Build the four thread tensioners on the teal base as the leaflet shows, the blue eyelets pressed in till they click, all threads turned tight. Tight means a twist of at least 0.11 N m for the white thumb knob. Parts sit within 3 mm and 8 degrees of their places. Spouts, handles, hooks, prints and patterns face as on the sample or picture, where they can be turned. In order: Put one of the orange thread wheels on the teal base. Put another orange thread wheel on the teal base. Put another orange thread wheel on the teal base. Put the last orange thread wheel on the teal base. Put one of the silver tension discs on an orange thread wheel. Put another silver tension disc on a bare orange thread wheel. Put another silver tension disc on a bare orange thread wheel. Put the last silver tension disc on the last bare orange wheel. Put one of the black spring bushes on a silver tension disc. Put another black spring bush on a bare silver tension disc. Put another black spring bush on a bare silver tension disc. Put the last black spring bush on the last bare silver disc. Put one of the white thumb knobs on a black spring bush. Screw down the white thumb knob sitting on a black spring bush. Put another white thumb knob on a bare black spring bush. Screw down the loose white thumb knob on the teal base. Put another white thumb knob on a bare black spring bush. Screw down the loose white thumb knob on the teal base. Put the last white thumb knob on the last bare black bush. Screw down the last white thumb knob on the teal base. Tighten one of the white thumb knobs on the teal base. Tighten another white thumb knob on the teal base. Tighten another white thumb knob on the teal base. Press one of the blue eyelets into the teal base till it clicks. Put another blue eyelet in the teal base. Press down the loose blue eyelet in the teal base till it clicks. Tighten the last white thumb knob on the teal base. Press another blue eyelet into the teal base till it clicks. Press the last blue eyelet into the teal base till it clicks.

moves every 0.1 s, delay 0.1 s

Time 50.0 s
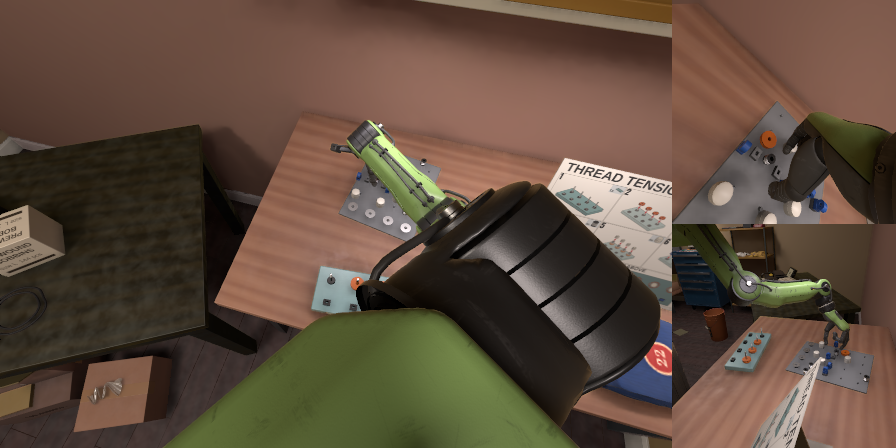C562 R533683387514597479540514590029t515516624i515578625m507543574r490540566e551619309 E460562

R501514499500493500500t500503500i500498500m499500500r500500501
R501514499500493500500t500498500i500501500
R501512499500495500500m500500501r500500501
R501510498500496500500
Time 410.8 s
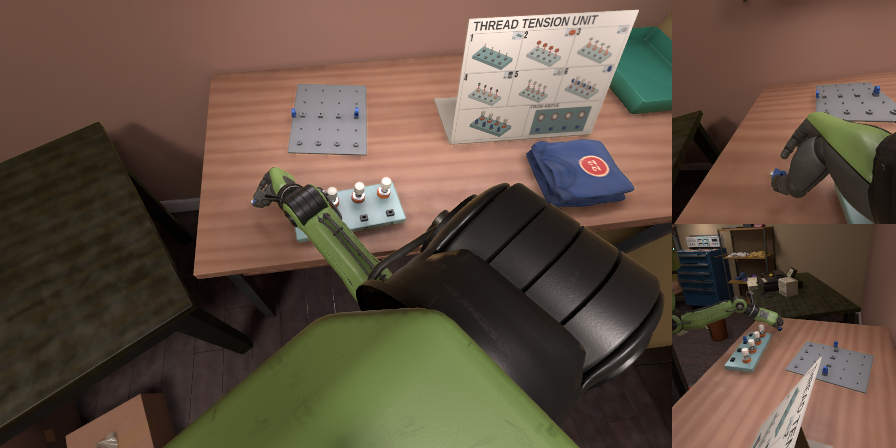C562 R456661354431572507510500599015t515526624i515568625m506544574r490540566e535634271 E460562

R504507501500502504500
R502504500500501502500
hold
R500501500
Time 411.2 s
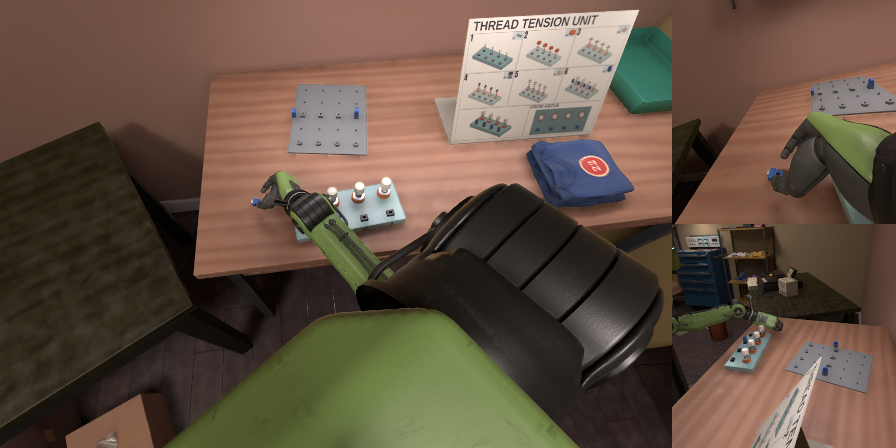C562 R457662355429570509513500599015t515526624i515568625m506544574r490540566e537634270 E460562

hold
R499501499500500501500
R496505499500500502500
R493510498
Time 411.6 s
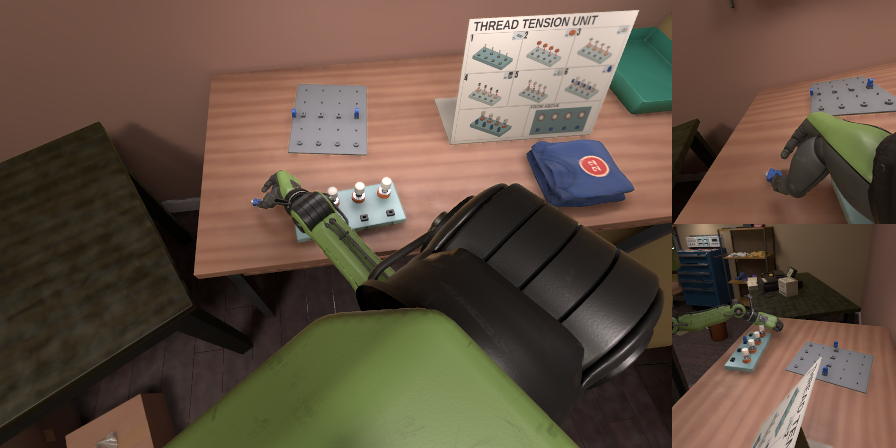C562 R457662356429570509513500599015t515526624i515568625m506544574r490540566e537634271 E460562

R491513497500499502500
R490514496
R487517494
R483517490
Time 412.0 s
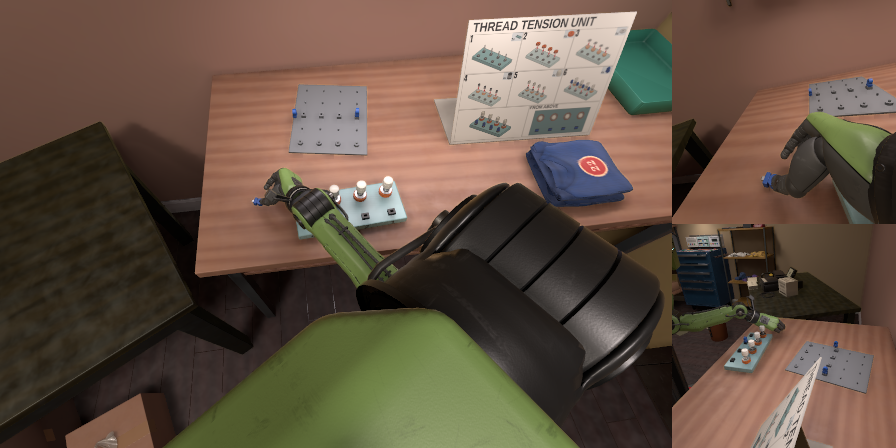C562 R459664360430571510515500599015t515525624i515568625m506544574r490540566e538634275 E460562

R480518484
hold
R479509479501496505500
R479504480
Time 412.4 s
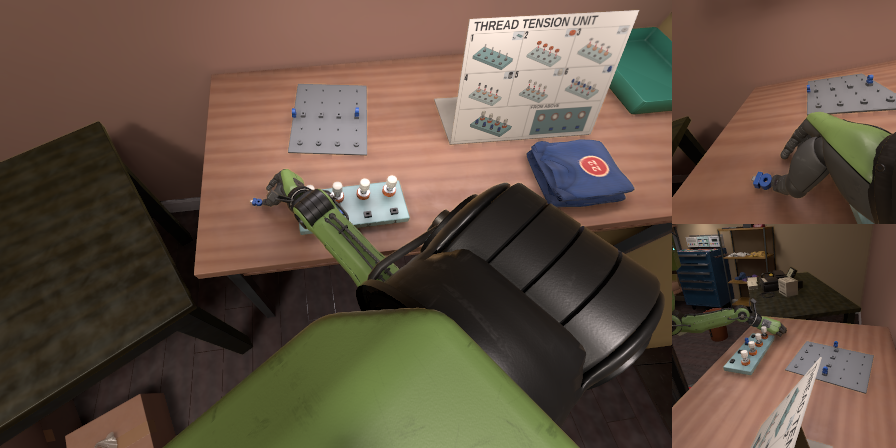C562 R456668358429570509513500599015t515526624i515568625m506544574r490540566e535634272 E460562

R486502487
Rt499499501
Rt499502501i499496500
Rt500503501i500495500
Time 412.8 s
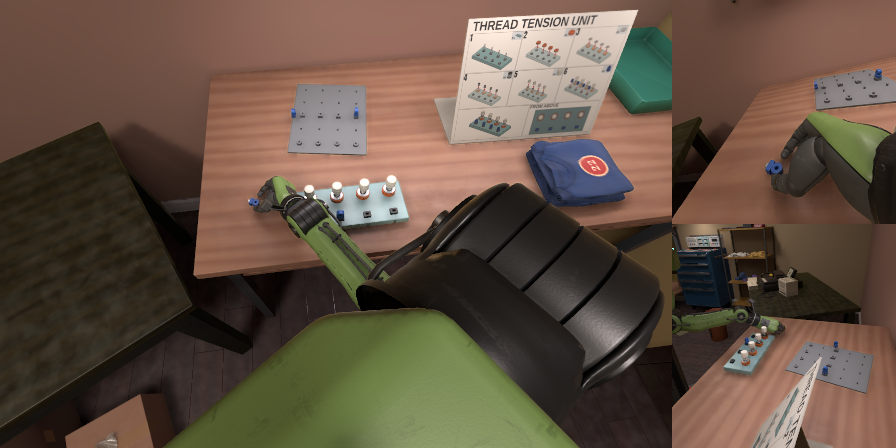C562 R453668355427568509512500599013t516527624i515568626m506544574r490540566e534634270 E460562

Rt499504500i500495500
Rt499505500i500494500
Rt499505500i500494500
Rt499505500i501494500
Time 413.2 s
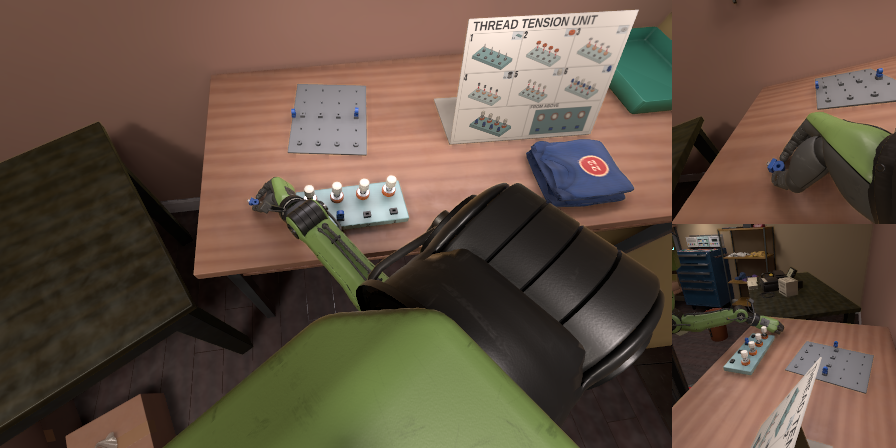C562 R453668355427568509512500599007t516531625i515563626m506544574r490540566e533634270 E460562

Rt499502499i500497499
Rt499506498i501493498m500500499r500500499
Rt500510496i502490496m500500497r500500497
Rt500513496i502488496
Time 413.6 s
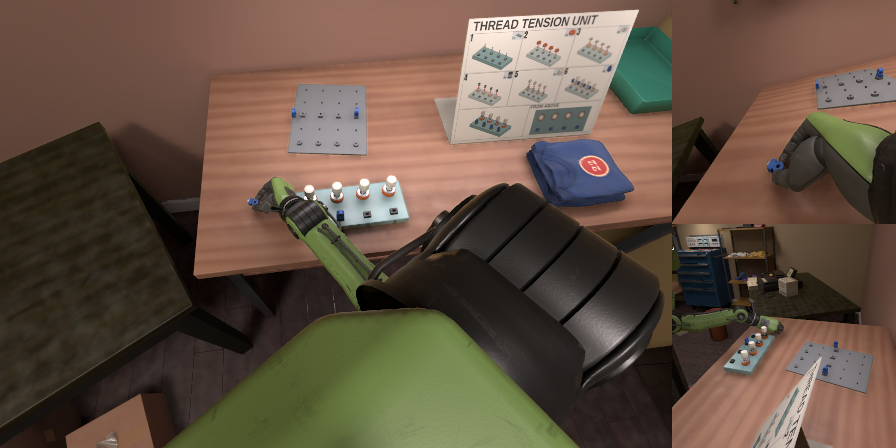C562 R453668355427568509512500599004t516532624i516560626m506544573r490540565e533634270 E460562

Rm500500497r500500497
Rt499511497m500500497r500500497
Rm500500497
Rm500500497r500500497
hold
Rm500500497r500501497
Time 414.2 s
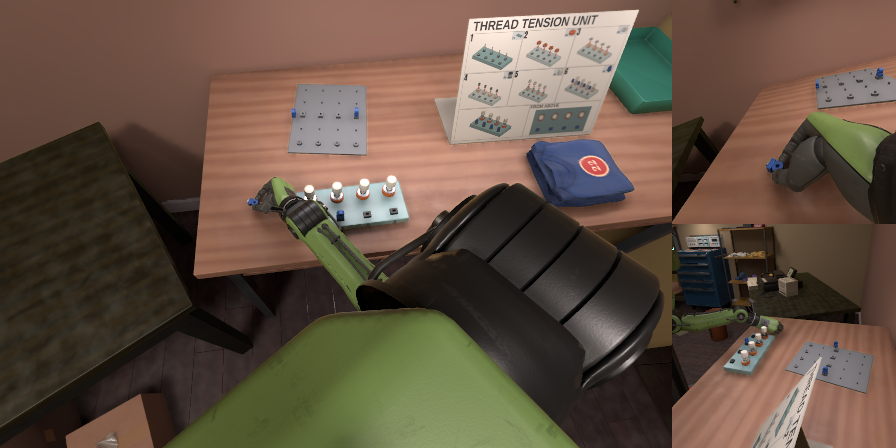C562 R453668355427568508512500599004t517533624i516559625m506544567r490541559e533634270 E460562

hold
Rm500500497r500501498
hold
Rm500501498r500501499
hold
Rt500509498i501492498
Rt500503499i500497499m500499500
Rt500499500i500501500m500499501r500499500
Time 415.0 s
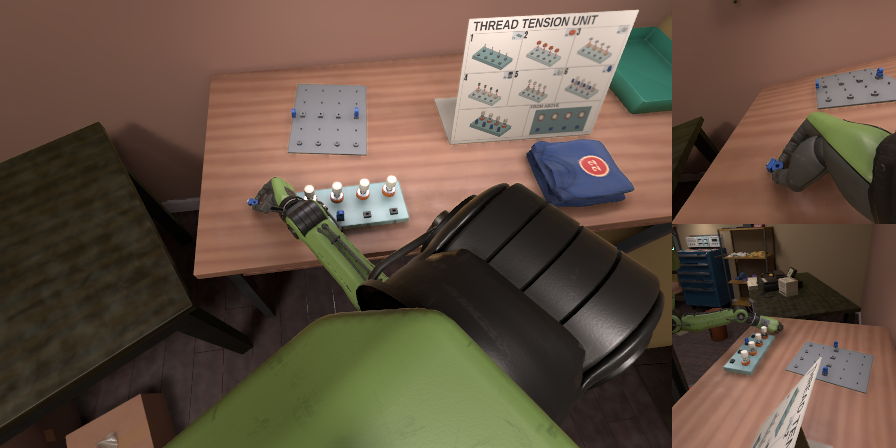C562 R453668355427568508512500599004t517533624i516560626m506545563r490543556e533634270 E460562

Rt500498500i500502500
Rt500497500i500504500
Rt500496500i500505500
Rt499493500i499509500m500499504r500499504
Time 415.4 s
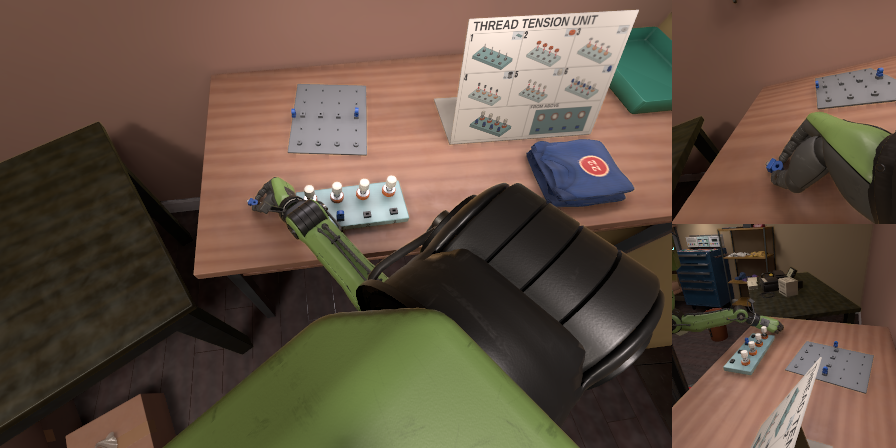C562 R453668355427568509512500599008t517530624i516561625m506544564r490542556e533634270 E460562

Rt498493500i499509500m500500504r500499505
Rt497493500i498509500m500500504r500499506
Rt497495500m500500506r500500506
Rt497496500
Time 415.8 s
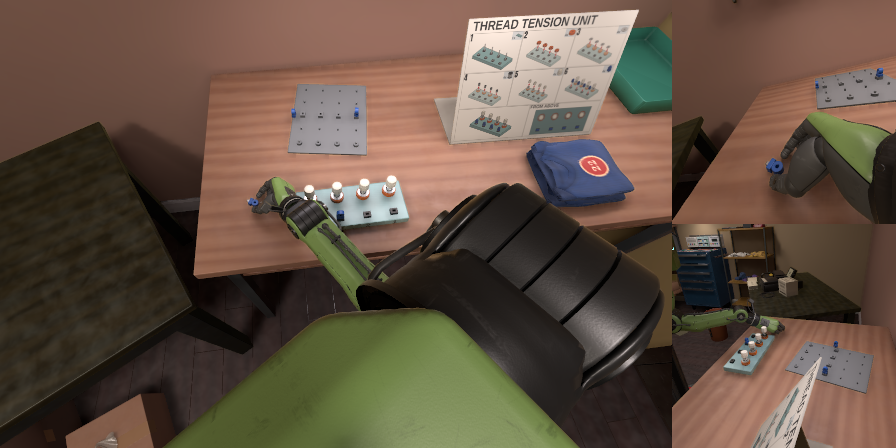C562 R453668355427568509512500599017t517524624i516569625m506544568r490540561e533634270 E460562

R500500500t498502500i500502501m500500504r500500503
R500500500500500499500t499508499i500496500m500500501r500500501
R500499500500499498500t500512498i501490498m500500497r500500497
R499499500t500512498i501489498
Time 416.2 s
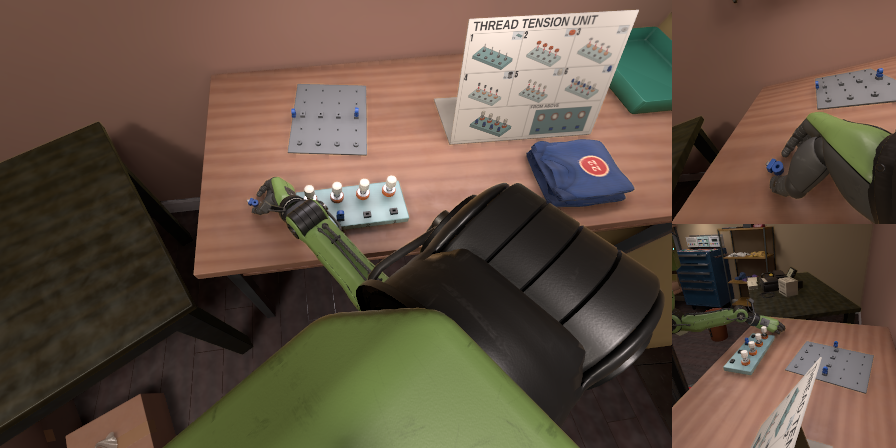C562 R453668355428569508511500599015t516527624i515570625m506543573r490540566e533634270 E460562

R496499501500499498500t500506499m500500497
R495499501500499498500t499492502i499505502m500500502r500500503
R494499501500499498500t499489502i499507502
R494500501500499498500
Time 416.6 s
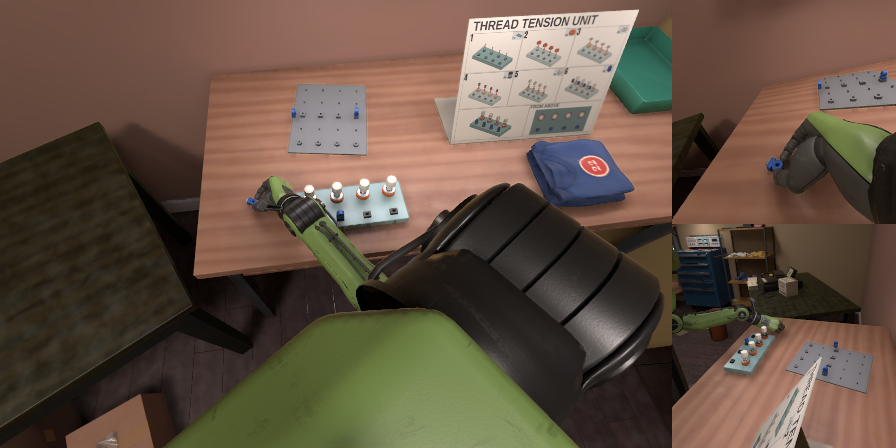C562 R452668355430571507509500600009t515530624i515566625m507543571r490540564e531634271 E460562

R496501500500499498500t500496500m500500502
R499502500
hold
hold
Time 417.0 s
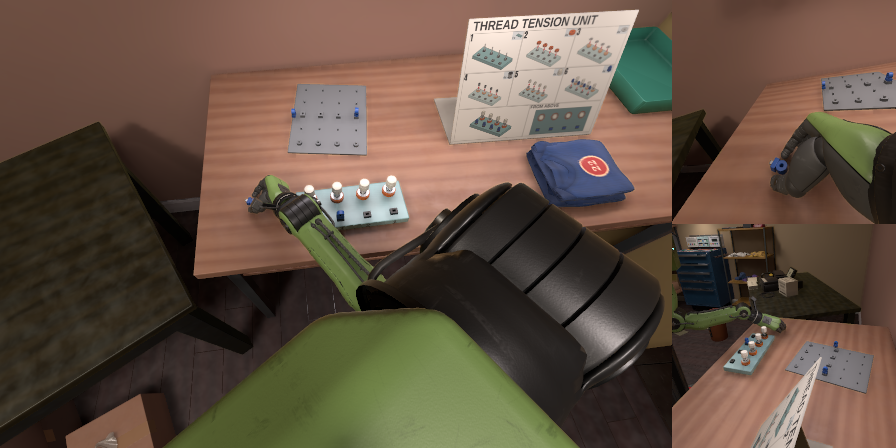C562 R450668355431572506508500600016t516525624i515569626m507543574r490541566e530634271 E460562

hold
R499501501
R497500501t499499501
R496500501
R497500501500500500500t498500500i499500499
R498501501i500499500
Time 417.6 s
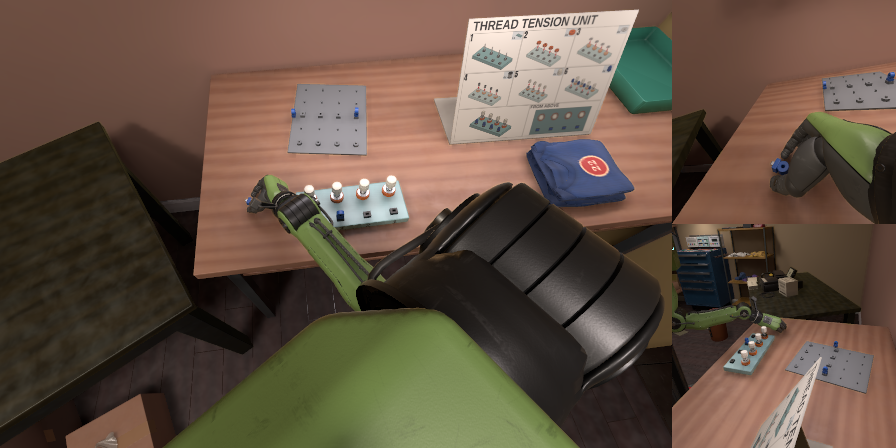C562 R449667355431572505508500600017t516524625i515569626m507543574r490541566e529634272 E460562

hold
hold
Rt499501500
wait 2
Rt499506500i500494500
Rt500505500
